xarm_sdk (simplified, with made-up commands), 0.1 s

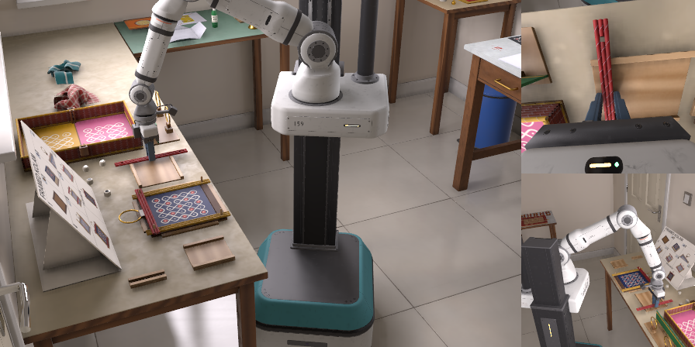R 132 -520 25, 0 1 -100, 88 48 0, 19. Base. Camera 1871 86 1037, -85 -12 -52, -13 99 -2
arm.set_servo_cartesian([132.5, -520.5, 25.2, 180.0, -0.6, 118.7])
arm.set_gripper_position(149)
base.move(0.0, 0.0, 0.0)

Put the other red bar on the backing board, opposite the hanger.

arm.set_servo_cartesian([132.5, -520.5, 29.0, 180.0, -0.6, 118.7])
arm.set_gripper_position(2)
